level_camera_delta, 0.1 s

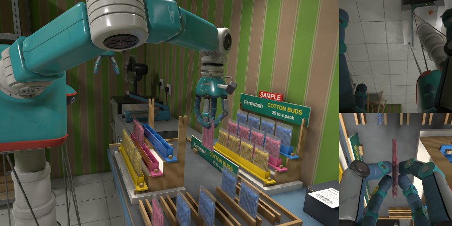R 115 156 614, 0 100 0, -91 1 42, 11, tips 0 -13 122, 12 0 123, 0 12 123, -14 0 122. L -318 51 1184, 0 100 0, 90 0 -44, 126, tips 0 73 123, 73 0 123, 0 -73 123, -73 0 123. Base. Camera 372, 1 21 98, 100 -3 0

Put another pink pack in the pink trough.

R467477527500500500489t500503499i495500497m500495497r505500498 L500500500 B500500500
